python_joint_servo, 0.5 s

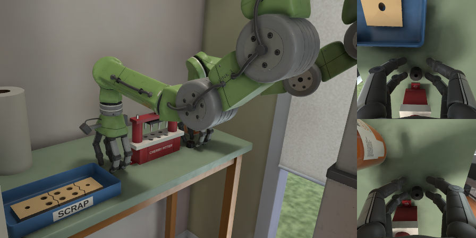R joints -17 -24 61 58 141 116 -21, 431 -90 830, 0 0 -100, -100 1 0, 39, tips 18 -27 147, 18 28 147, -18 28 147, -18 -28 146. L joints 3 -17 51 62 139 120 -45, 465 221 830, 0 0 -100, 100 -1 0, 39, tips 18 27 146, 18 -27 146, -18 -27 146, -18 27 146. Torso joints 774. Base. Camera -201 660 1246, 65 -68 -33, -71 -70 6
right.servo_j([-0.299, -0.427, 1.064, 1.013, 2.465, 2.027, -0.363])
right.gripper.move(0.039)
right.move_thumb(0.018, -0.027, 0.147)
right.move_index(0.018, 0.028, 0.147)
right.move_middle(-0.018, 0.028, 0.147)
right.move_ring(-0.018, -0.028, 0.146)
left.servo_j([0.058, -0.291, 0.893, 1.088, 2.430, 2.087, -0.777])
left.gripper.move(0.039)
left.move_thumb(0.018, 0.027, 0.146)
left.move_index(0.018, -0.027, 0.146)
left.move_middle(-0.018, -0.027, 0.146)
left.move_ring(-0.018, 0.027, 0.146)
torso.move(0.774)
base.move(0.000, 0.000, 0.000)

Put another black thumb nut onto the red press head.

right.servo_j([-0.297, -0.420, 1.055, 1.010, 2.468, 2.021, -0.353])
right.gripper.move(0.020)
right.move_thumb(0.018, -0.016, 0.147)
right.move_index(0.018, 0.017, 0.147)
right.move_middle(-0.018, 0.019, 0.147)
right.move_ring(-0.018, -0.019, 0.146)
left.servo_j([0.059, -0.286, 0.887, 1.084, 2.435, 2.079, -0.783])
left.gripper.move(0.019)
left.move_thumb(0.019, 0.018, 0.146)
left.move_index(0.018, -0.017, 0.146)
left.move_middle(-0.018, -0.017, 0.146)
left.move_ring(-0.018, 0.017, 0.146)
